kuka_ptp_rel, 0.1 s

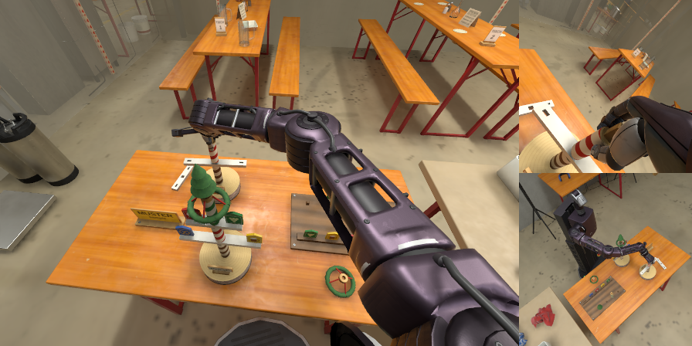R joints 83 7 -97 56 54 -60 67, 667 12 231, 2 1 -100, 100 -9 2, 18, tips 13 24 104, 20 54 105, 5 55 105, -8 36 47, -18 35 43. Torso joints 684. Base. Head -13 50. Camera 127 -19 701, 63 -15 -76, -23 -97 0

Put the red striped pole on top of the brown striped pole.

PTP_REL {A1 -0.30, A2 -0.02, A3 -0.07, A4 -0.08, A5 -0.26, A6 0.22, A7 0.16}
GRIP(2.4)
